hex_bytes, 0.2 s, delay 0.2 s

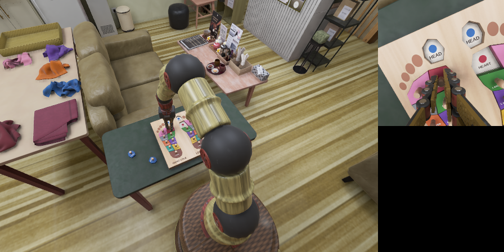R -122 911 613, 0 100 0, 100 0 8, 11. Base. Camera 967, 0 83 56, 100 0 0

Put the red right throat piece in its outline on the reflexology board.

7FC804808800800800D7D800800800
